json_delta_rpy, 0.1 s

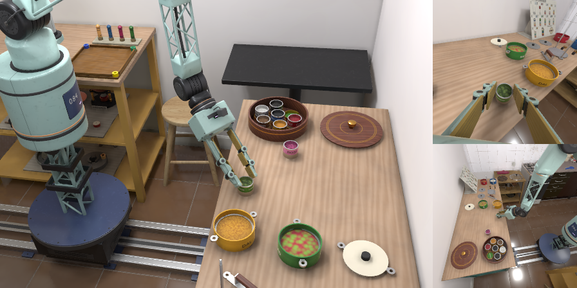R 862 -329 62, 58 -50 -64, -66 -75 0, 50. Camera 1015 -1374 1050, -17 76 -63, 98 19 -4

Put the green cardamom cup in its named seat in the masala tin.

{"arm": {"position": {"x": 0.7, "y": 1.2, "z": 8.0}, "grip": 0.27}}
